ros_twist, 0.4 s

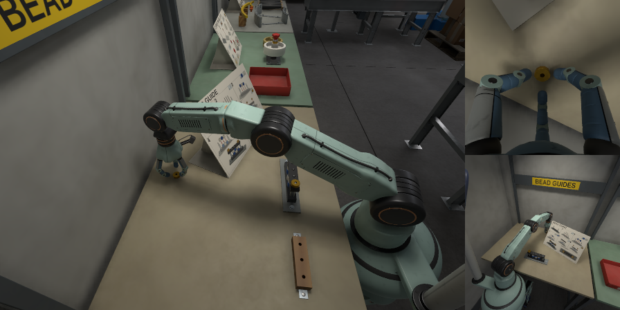R 629 -193 38, 0 0 -100, -9 100 0, 41, tips 0 -28 146, 25 14 147, -25 14 147. Base. Camera 381 372 703, 3 -70 -71, -100 -4 -1

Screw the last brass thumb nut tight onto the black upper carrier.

twist: {linear: {x: -0.001, y: -0.001, z: -0.006}, angular: {x: 0.00, y: 0.00, z: 0.00}}
gripper: {position: 0.041}
thumb: {thumb_x: 0.000, thumb_y: 0.000, thumb_z: 0.000}
index: {index_x: 0.000, index_y: 0.000, index_z: 0.000}
middle: {middle_x: 0.000, middle_y: 0.000, middle_z: 0.000}
cmd_vel: {linear: {x: 0.000, y: 0.000}, angular: {z: 0.000}}
